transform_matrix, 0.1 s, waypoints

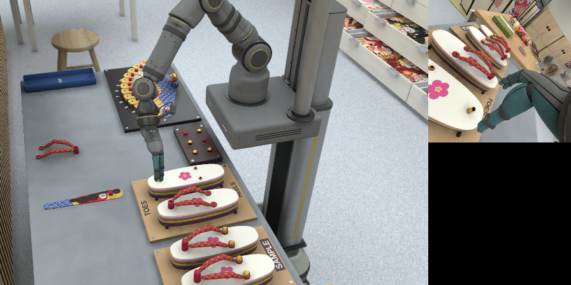R 429 260 110, 1 2 -100, 6 100 2, 80, tips 13 -7 104, 18 86 105, 3 86 105. Base. Camera 645 1297 984, -28 -75 -60, -95 31 5
matrix: -0.998 0.062 0.015 0.429 0.062 0.998 0.023 0.260 -0.013 0.024 -1.000 0.110; gripper: 0.080; thumb: 0.013 -0.007 0.104; index: 0.018 0.086 0.105; middle: 0.003 0.086 0.105
base: 0.000 0.000 0.000

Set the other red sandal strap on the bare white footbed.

matrix: -0.998 0.067 0.015 0.461 0.068 0.997 0.021 0.217 -0.013 0.022 -1.000 0.110; thumb: 0.013 -0.008 0.104; middle: 0.003 0.084 0.105
